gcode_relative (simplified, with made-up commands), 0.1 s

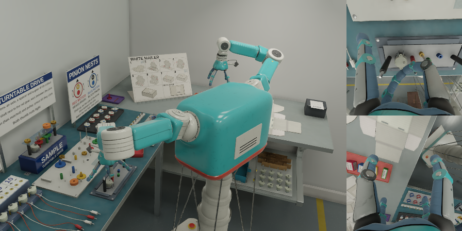R 340 -375 243, 1 1 -100, 0 100 1, 126, tips 0 -73 123, 72 0 123, 0 72 123, -72 0 123. L 238 459 57, 0 0 -100, 95 -32 0, 0, tips 0 6 111, 87 0 116, 0 -4 110, -87 0 116. Base. Camera -705 1066 925, 62 -64 -46, -70 -71 5

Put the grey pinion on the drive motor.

T2 G91 G1 X8.8 Y-0.7 Z12.9 A0.0 B0.0 C2.5 S8.4
T2 M100 (thumb) 0.0 6.0 1.0
T2 M100 (middle) 0.0 -7.0 1.0
T2 M100 (ring) -4.0 0.0 -3.0
